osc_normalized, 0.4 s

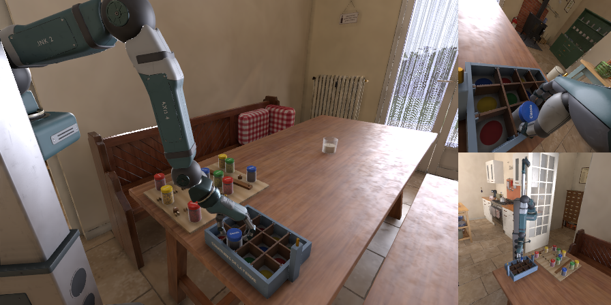R 6 -524 825, 9 -3 -100, -27 -96 0, 51, tips 15 14 124, 24 80 126, 7 80 126. Base. Camera -525 -482 1303, 92 -6 -39, -7 -100 -2

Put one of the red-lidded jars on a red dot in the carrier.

[0.189, 0.030, 0.335, 0.007, 0.039, 0.137, -0.07, 0.000, 0.000, 0.000, 0.000, 0.000, 0.000, 0.000, 0.000, 0.000, 0.000, 0.000, 0.000]
